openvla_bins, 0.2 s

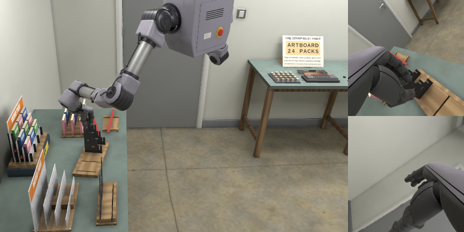R -56 -601 2177, -31 42 85, -74 -67 6, 96, tips 15 -12 123, 26 105 124, 5 106 125, -16 106 122, -40 102 103. L -437 45 1760, -5 84 53, -36 48 -80, 16, tips 15 -31 124, 22 -62 125, 5 -62 125, -12 -63 122, -32 -64 109. Base. Camera 1189, 6 -87 -50

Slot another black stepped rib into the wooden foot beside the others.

128 128 128 128 128 128 255 128 128 128 128 128 128 128 128 128 128 128 128 128 128 128 146 144 92 127 156 143 43 128 128 128 128 128 128 128 128 128 128 128 128 128 128 128 128 128 128
